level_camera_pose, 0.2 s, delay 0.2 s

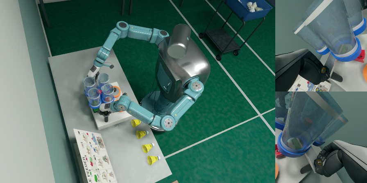R -161 1123 746, 0 100 0, -70 0 -71, 21, tips 9 27 124, 22 63 125, 4 63 124. L -57 1123 504, 0 100 -1, 100 0 -8, 21, tips 20 -27 124, 15 -64 126, 3 -60 124. Base. Camera 1330, 11 85 52, 99 -13 0
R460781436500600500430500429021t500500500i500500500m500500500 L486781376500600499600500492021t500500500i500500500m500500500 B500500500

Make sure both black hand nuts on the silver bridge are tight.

R460781437500600500414500448005t514534487i498480492m500491497 L486781377500600500595500468003t494469488i504526490m502508496
